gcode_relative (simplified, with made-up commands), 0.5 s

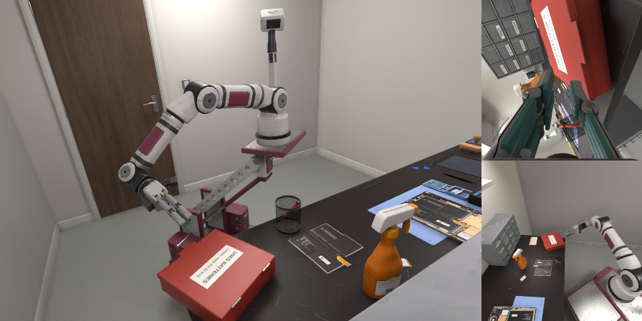R 192 -657 970, 92 -14 -38, -31 34 -89, 20. Camera 681 -1132 1413, -47 80 -38, 88 48 -8

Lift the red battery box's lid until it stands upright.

G91 G1 X-2.2 Y-30.5 Z-27.6 A-13.3 B2.9 C5.7 S19.8
